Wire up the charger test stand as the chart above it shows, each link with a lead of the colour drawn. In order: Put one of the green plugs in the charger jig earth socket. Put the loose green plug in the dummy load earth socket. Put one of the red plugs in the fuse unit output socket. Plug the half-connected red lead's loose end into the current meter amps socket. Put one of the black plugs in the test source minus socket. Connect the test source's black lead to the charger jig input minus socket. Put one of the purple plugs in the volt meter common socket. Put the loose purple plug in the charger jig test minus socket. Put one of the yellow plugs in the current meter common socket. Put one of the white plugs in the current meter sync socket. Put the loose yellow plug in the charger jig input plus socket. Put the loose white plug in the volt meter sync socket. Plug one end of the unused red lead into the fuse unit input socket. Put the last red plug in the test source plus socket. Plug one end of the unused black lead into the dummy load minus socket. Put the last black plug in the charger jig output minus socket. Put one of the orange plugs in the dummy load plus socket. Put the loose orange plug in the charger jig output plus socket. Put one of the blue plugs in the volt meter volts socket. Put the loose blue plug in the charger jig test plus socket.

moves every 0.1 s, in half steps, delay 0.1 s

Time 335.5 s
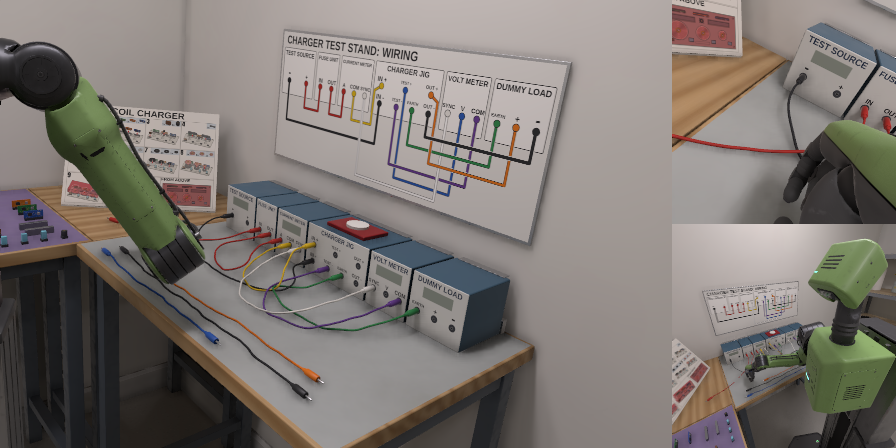C518 R401626578486598514566499575006t517532606i518563608m506543574r490540566e437598496

R498498500500500500500 B500500558
B500500545
R500500498 B500500527
R502500498
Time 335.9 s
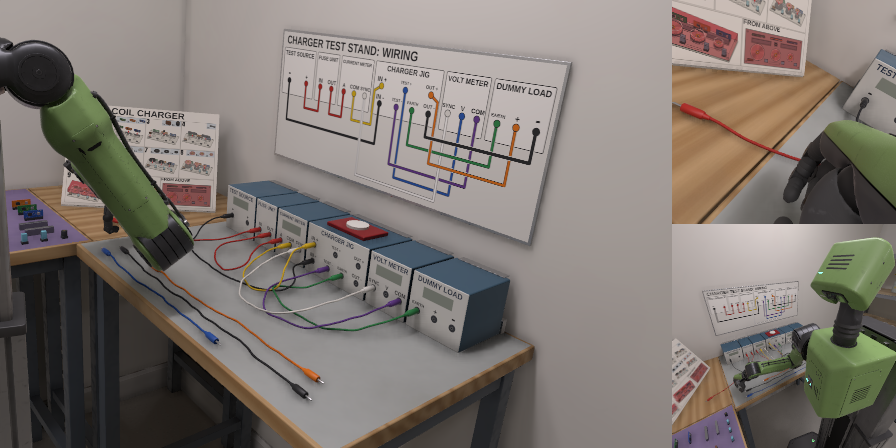C518 R384626583484598511555499584006t517532606i518563608m506543574r490540566e431598507

hold
R502500498
hold
hold
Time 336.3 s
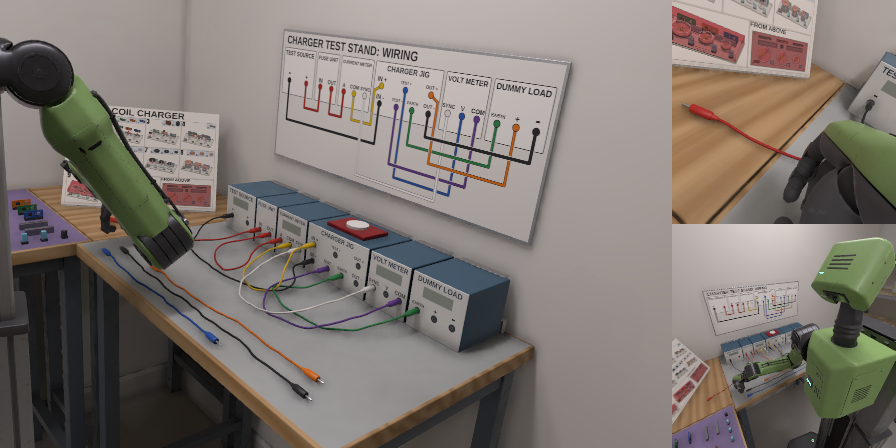C518 R384626582484598512555499584006t517532606i518563608m506543574r490540566e431598506

hold
R516498530501502494500
R528494563500504488500
R513492595502500490500
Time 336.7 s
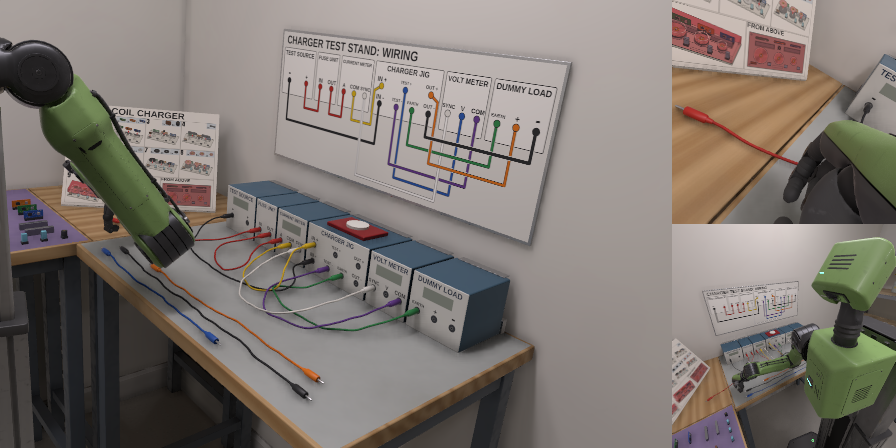C518 R387626588489599512556496583006t517532606i518563608m506543574r490540566e431598511

R486494607503496496500
R464500603507492506500
R455504589510492512500
R459506571512492513500
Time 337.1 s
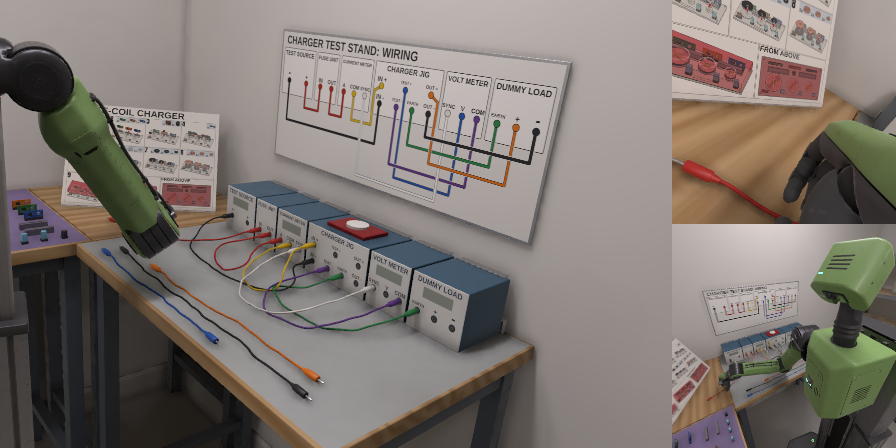C518 R382626609486598515553494585006t517532606i518563608m506543574r490540566e418600522

R468504555510494510500
R483502531507496506500
R494500511
hold
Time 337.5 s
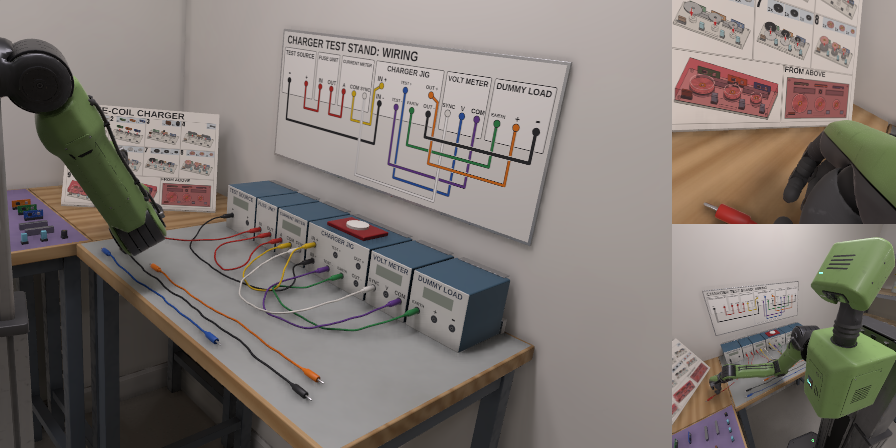C518 R377627617481596519550493586006t517532606i518563608m506543574r490540566e414601525

R500500498
R498502500
R491514504500498502500
R484526509497498504500
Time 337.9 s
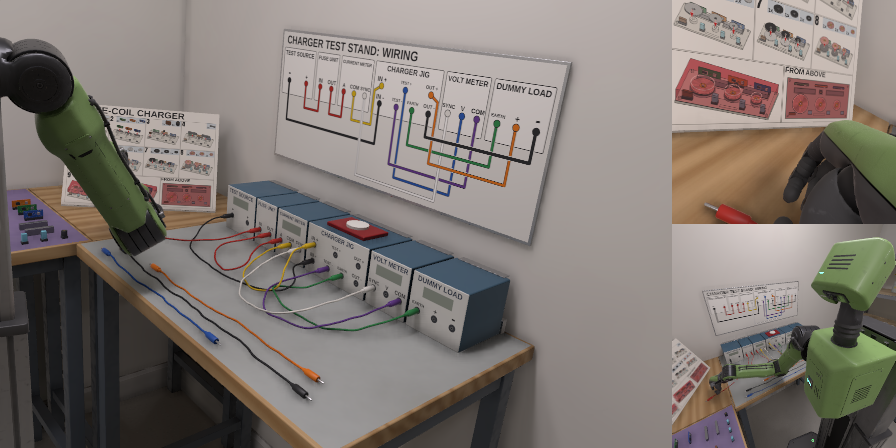C518 R377627617480596519550493587006t517532606i518563608m506543574r490540566e413601525

R484534509497498504500
R486532507497498504500
R493528503
R496520501500498502500
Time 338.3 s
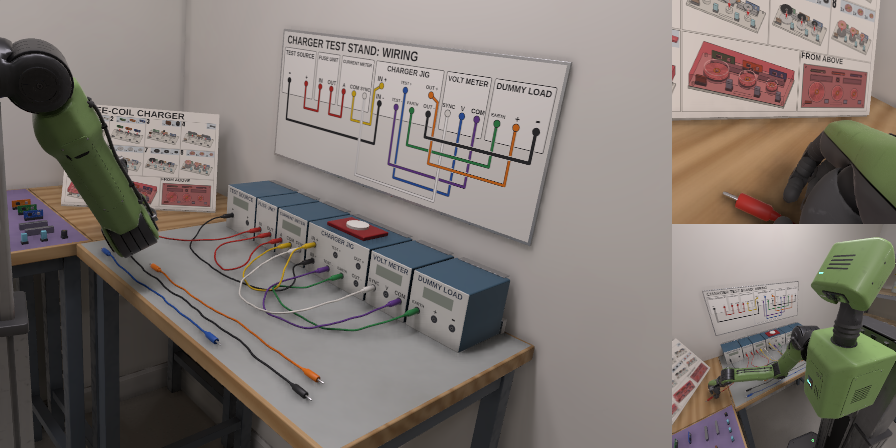C518 R374634618477596517549496587006t517532606i518563608m506543574r490540566e410602525

R498512500
hold
hold
R502504500t501499501
Rt501503501i500496500
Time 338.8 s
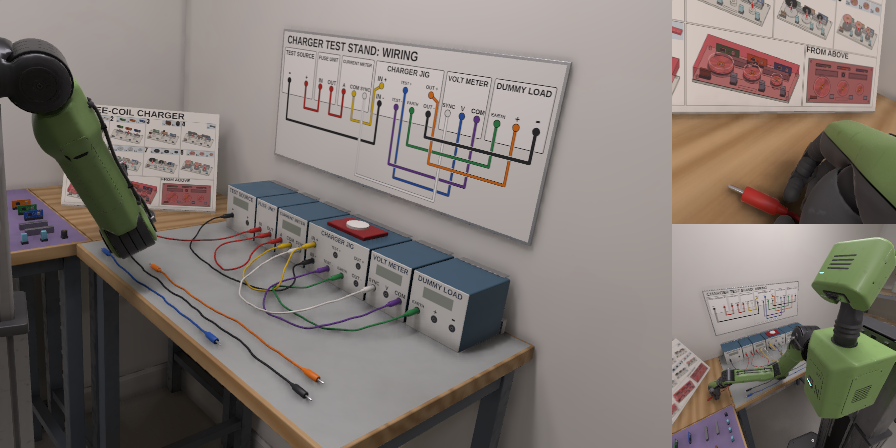C518 R373635618477596517548496588005t517533605i518563608m506543574r490540566e409602524

Ri500495500
Rt500503501i500495500
Rt500502501i501495500
Ri501495500
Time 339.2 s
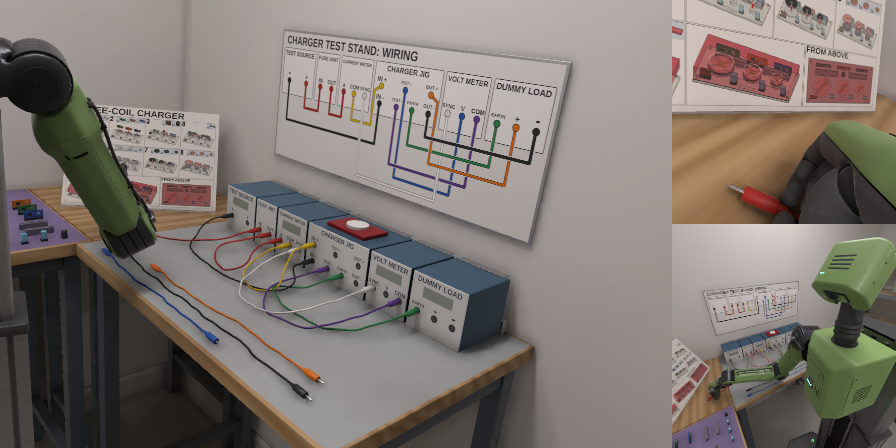C518 R373635618477596517548496588000t518536605i518557608m506543574r490540566e410602524

Rt500502501i501495500
Ri499500500
Rt500501499i500497498r500500499
Rt500504498i501494497m500500497r500500497
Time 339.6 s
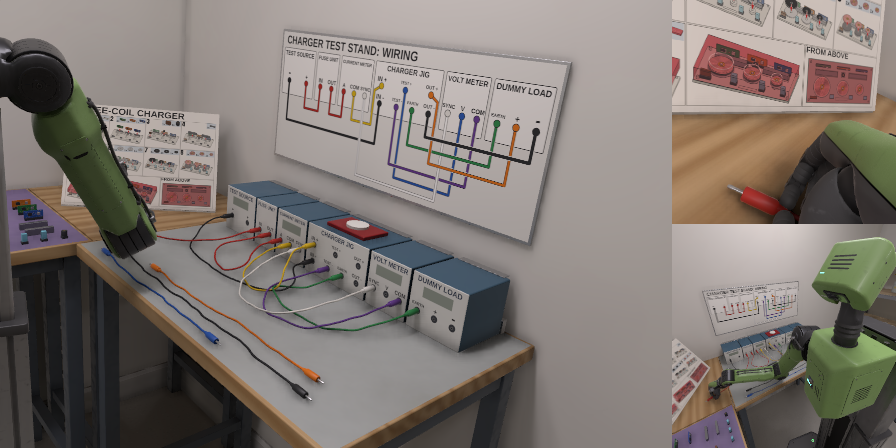C518 R373635618477596517548496588000t518537606i519555608m506543574r490540566e410602524

Rt501506496i502491495
R502500500m500500497r500500497
R504486501500504500500t500507497i501493496m500500497r500500497
R507468506498510500500t500505498i501494497m500500497r500500497
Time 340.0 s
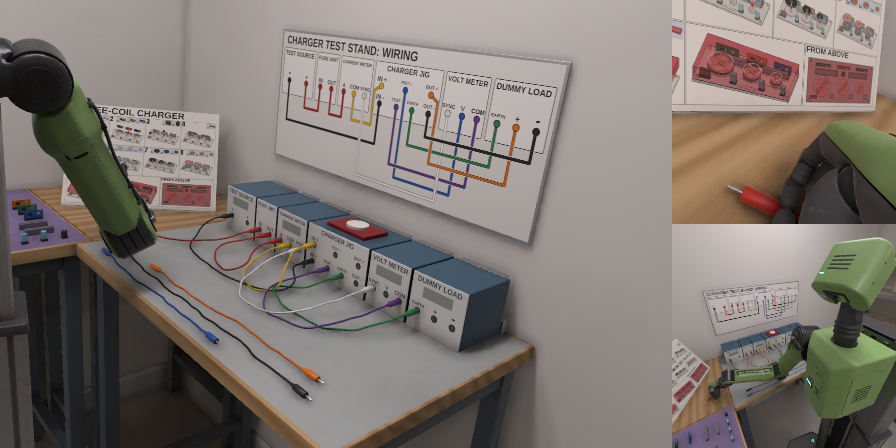C518 R374635618477596517549497587000t518537605i520553607m506543570r490540562e410602524

R518460512497520504500t500503499i500496498m500500497r500500497
R531464519494532507500i500497498m500500497r500500497
R540470525492544509500t500503499m500500497r500501498
R543474527491550512500m500501498
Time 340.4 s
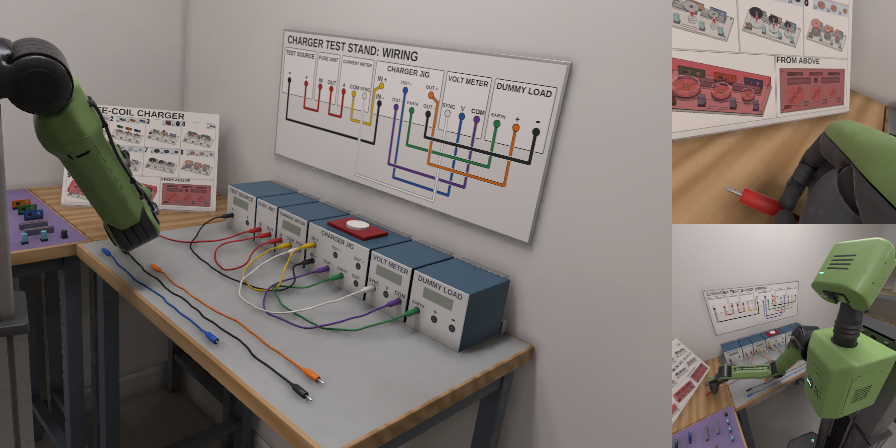C518 R379627622477596518566502575000t518537606i519553608m506543566r490540559e410599531

R539474527493552513500r499502499
R536474522495552513500
R531474517495548513500
R528480512496544511500
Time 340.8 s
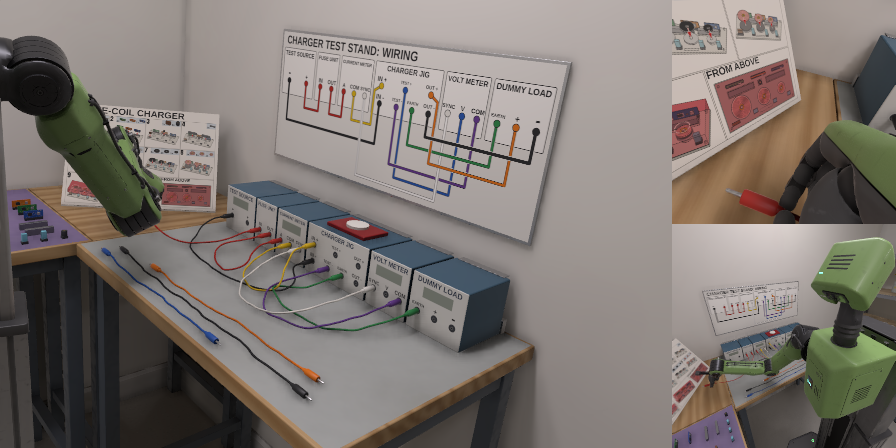C518 R386622627475594523588512547000t518537606i519553608m506544565r490542558e407595539

R521484508496536509500
R515488505496530507500
R510492502499518504500
hold
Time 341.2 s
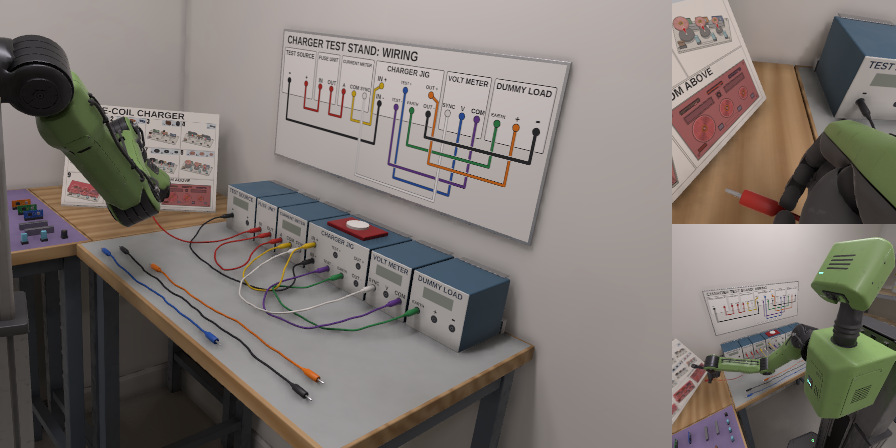C518 R389620628475593527595518527000t518537606i519553608m506544565r490542558e406592543

hold
hold
R495500495501510504500
R492498490504522509500
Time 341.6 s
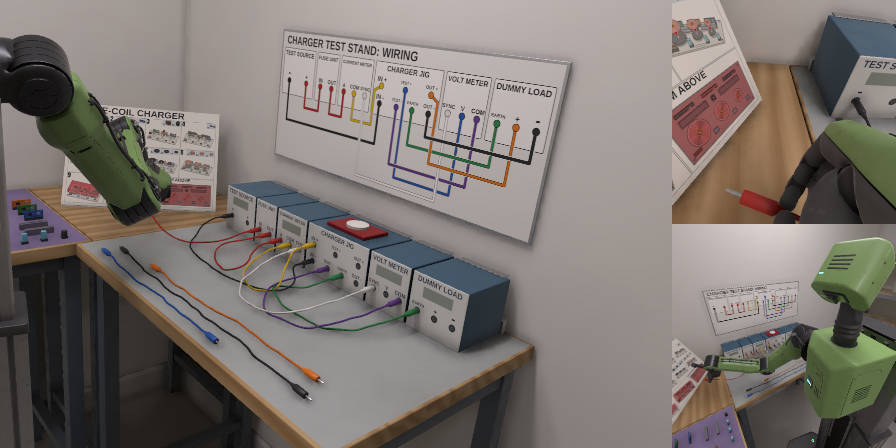C518 R390620628475593528595519524000t518537606i519553608m506544565r490542558e406592543

R486496487505530513500
R485498483507534516500
R487498483505536515500
R491498486504532511500
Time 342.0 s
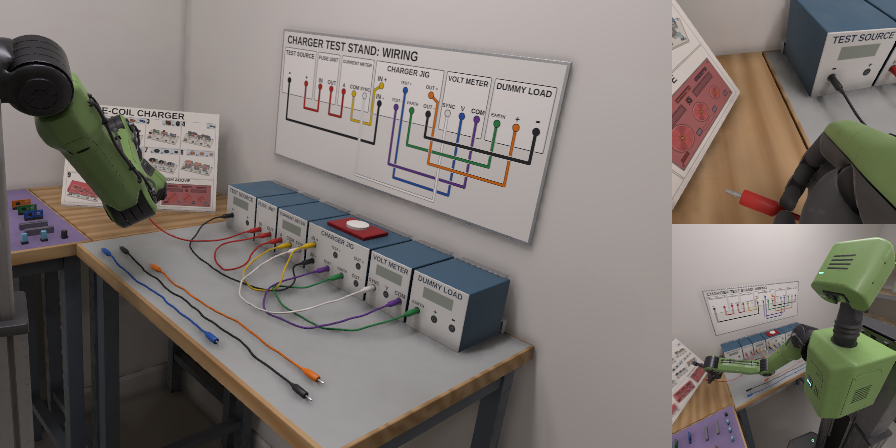C518 R387619625473589538596528503000t518537606i519553608m506544565r490542558e404593542

R493496492503518507500
hold
hold
R500502500500500500500
hold
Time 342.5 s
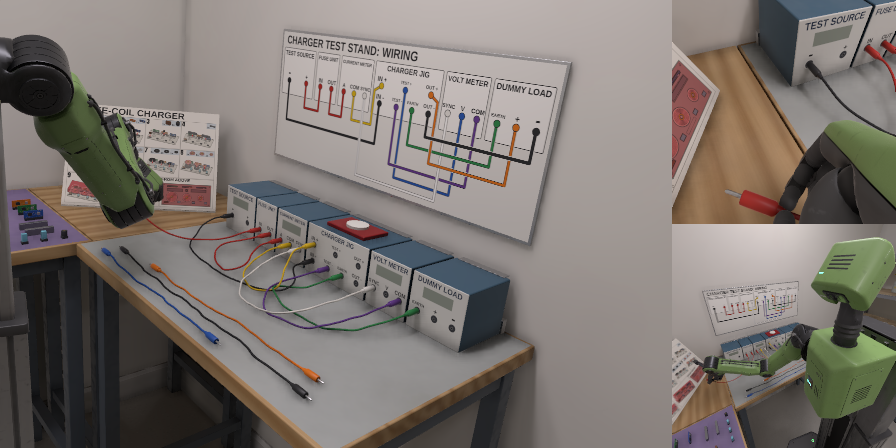C518 R386618624474587541595531496000t518537606i519553608m506544565r490542558e403594542

R498500500 B500500499
B500500491
B500500475
R502500498 B500500456
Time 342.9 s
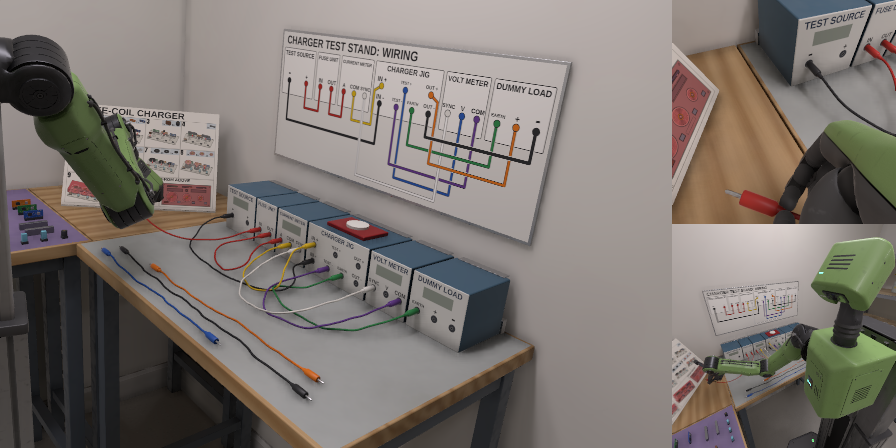C518 R388619624474587541595531494000t518537606i519553608m506544565r490542558e405594541

R504500499 B500500442
R504500499 B500500433
B500500430
B500500432
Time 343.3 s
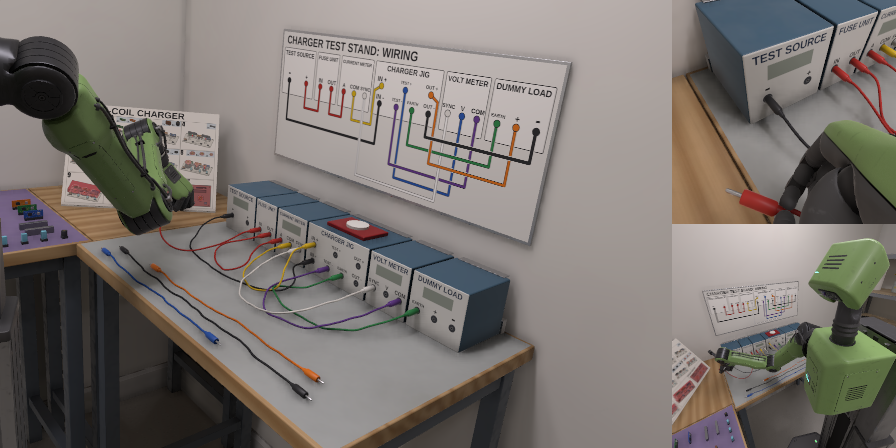C518 R417619616482587545593531478000t518537606i519553608m506544565r490542558e420594530

B500500441
B500500454
B500500471
R498500502
